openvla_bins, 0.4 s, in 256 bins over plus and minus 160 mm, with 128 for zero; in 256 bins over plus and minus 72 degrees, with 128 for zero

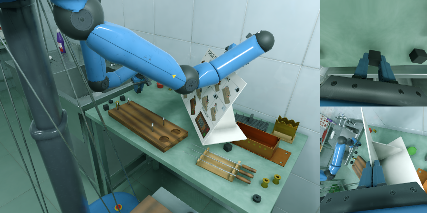R 270 -187 1000, -41 19 89, 86 39 32, 7. L -141 -113 1473, -18 62 77, -88 26 -41, 27. Base. Camera 704, 0 -86 -51

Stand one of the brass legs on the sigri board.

128 128 128 128 128 128 1 91 130 133 128 107 116 60 128 128 128
